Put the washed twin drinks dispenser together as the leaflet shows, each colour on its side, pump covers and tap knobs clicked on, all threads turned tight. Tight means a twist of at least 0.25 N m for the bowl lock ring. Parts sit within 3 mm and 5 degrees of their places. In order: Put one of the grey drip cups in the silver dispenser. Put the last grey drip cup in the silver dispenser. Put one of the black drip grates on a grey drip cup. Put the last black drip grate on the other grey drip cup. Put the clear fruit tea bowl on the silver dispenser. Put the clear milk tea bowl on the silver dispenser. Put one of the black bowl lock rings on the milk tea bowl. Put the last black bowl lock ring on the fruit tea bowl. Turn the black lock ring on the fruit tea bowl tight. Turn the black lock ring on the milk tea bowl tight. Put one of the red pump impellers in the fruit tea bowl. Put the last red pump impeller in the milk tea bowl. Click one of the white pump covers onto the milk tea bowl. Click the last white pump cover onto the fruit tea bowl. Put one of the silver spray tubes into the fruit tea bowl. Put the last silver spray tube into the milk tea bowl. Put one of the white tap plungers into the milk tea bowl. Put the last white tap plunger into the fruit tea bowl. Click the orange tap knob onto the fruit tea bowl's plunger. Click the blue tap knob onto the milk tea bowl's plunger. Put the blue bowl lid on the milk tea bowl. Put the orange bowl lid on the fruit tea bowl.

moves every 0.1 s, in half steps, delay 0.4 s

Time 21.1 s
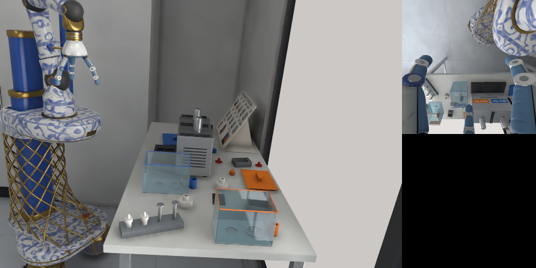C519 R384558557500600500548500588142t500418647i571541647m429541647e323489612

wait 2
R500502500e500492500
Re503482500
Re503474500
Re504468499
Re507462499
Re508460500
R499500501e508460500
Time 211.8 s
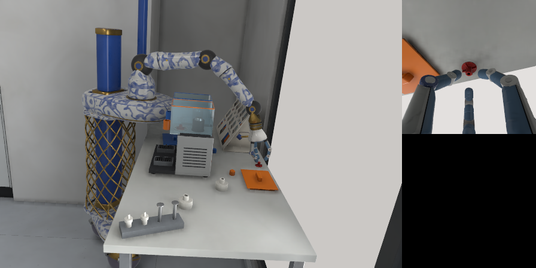C519 R588648610524596487576489565030t500479647i521512647m479512647e512539641

Rt500509495i493495495m508496494
Rt500512493i489492492m513493491
Rt500511494m511493493
Rt500510495i488491492
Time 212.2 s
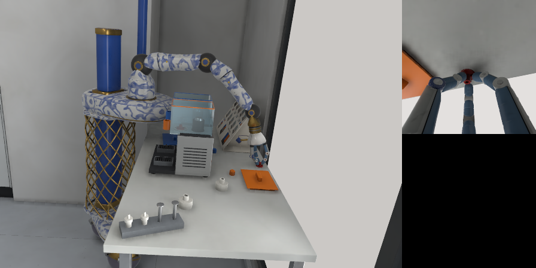C519 R588650611525596487576489565015t500486648i513509647m485508647e512540640

Rm509494495
hold
hold
R500500500
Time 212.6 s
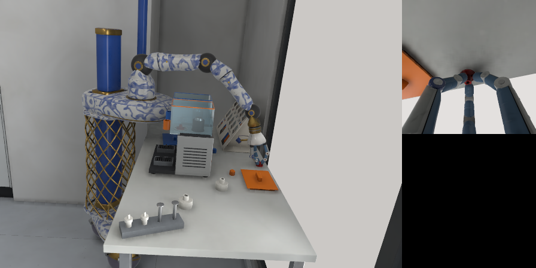C519 R588650610525596487576489565013t500488646i514509646m488508645e512540640

R500496500
R496486501
R486478505t500506497i492492495m505497498
R467472515
R450474523
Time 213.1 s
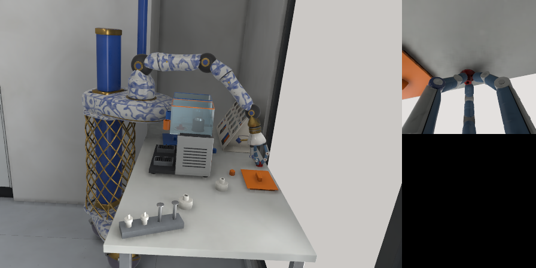C519 R588650610525596487576489565013t500488646i514509646m488508645e512540640

R439482529i492493495
R437492527t500508496i491492494m507496496
R453498520t500507497m506496497
R476500512i492493495
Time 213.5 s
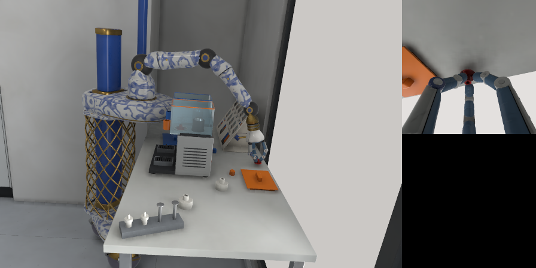C519 R583646613525596487575489565014t500487646i514509646m487508646e510530642

R491500506m505497498
hold
hold
Rt500504499i496499499m504496498
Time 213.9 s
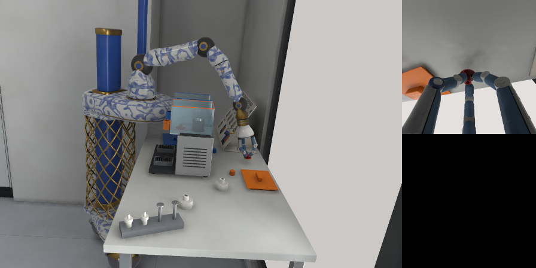C519 R572644618525596487575489565014t500487646i514509646m487508645e508521644

Rt500505498i495499499m506495497
R500502500
R500504500m506495496
R500508500i496498497
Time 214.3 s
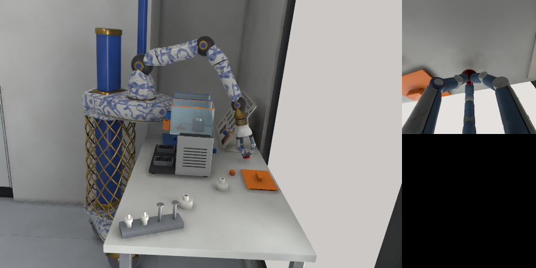C519 R571644618525596487576489565009t500489645i511505644m488508646e508521644

R499514499
R499516499
R500516500
R500516500
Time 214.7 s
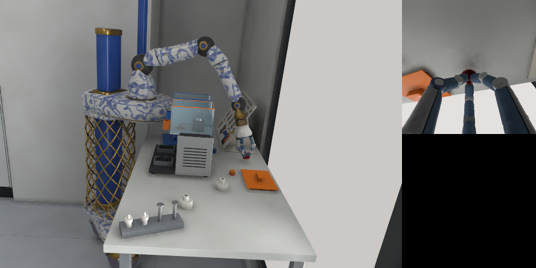C519 R571645618525596487576489565009t500489646i510506645m488508646e508522644

R500514500
R500510500
R500506500i496499498m505494497
R499504501
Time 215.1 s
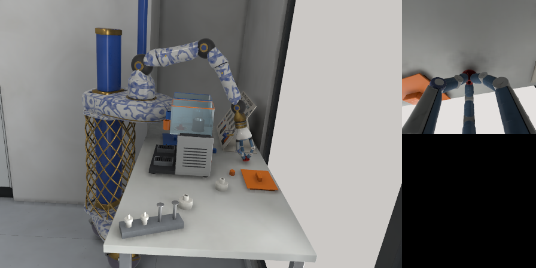C519 R571649618525596487576489565009t500489646i510506644m488508645e509525644

Rt500506497i495498498m508493496
Rt500507497i495497498m510493495
Rt500505498i498498499m508494496
Rt500503499i498499500m506496497
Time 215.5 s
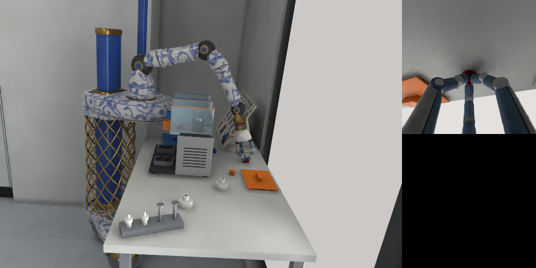C519 R571651618525596487576489565009t500490646i509506643m487507646e509526644

Rt500501500i499500500m502498499
Rt500499500i500500499m499500500
Rt500499500i501500500m499500500
Rt500498500i502501500m499501500
